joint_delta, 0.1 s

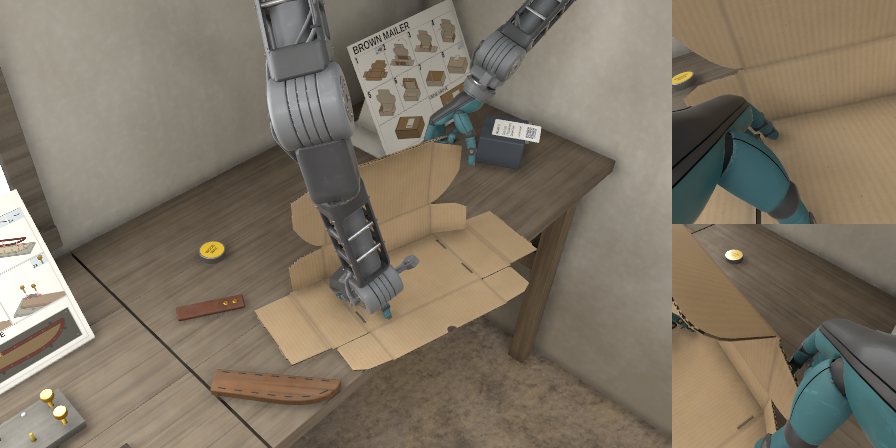R joints 22 58 -115 123 -19 -38 89, 24 -122 190, -44 13 -89, 77 57 -29, 49, tips 15 3 125, 15 90 125, 6 44 75, -10 40 66. L joints -46 10 -32 52 35 43 7, -87 137 11, 9 -36 -93, -98 -22 -1, 73, tips 19 12 122, 15 -108 123, 6 -43 74, -10 -40 66. Torso joints 693. Base. Camera -852 626 966, 67 -37 -65, -48 -88 1

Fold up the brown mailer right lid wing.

R417502511501376451538499t500500500i500500500m501500499r500500500 L517496493475496498507485t494496501i501515504m500500500r499500500 T499 B500500500
